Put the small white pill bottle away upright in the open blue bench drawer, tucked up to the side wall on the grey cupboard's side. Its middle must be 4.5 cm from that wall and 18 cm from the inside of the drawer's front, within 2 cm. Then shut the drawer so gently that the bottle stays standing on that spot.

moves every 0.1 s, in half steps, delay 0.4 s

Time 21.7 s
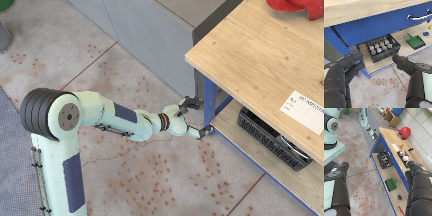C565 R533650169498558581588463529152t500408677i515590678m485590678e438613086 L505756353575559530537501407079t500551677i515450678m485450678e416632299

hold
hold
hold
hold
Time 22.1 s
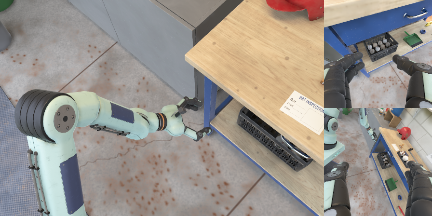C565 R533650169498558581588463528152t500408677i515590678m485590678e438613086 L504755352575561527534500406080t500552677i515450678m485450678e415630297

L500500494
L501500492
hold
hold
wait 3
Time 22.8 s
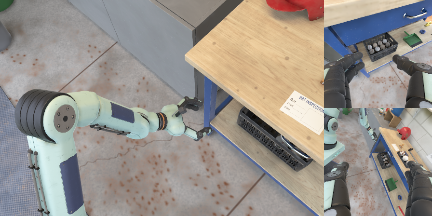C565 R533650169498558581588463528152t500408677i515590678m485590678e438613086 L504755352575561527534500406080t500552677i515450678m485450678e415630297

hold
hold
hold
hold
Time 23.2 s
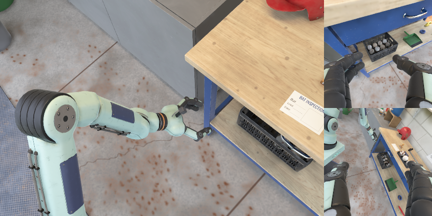C565 R533650169498558581588463528152t500408677i515590678m485590678e438613086 L504755352575561527534500406080t500552677i515450678m485450678e415630297

hold
hold
hold
hold
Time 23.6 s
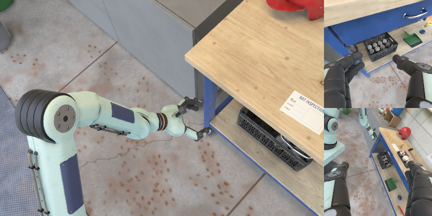C565 R533650169498558581588463528152t500408677i515590678m485590678e438613086 L504755352575561527534500406080t500552677i515450678m485450678e415630297

done
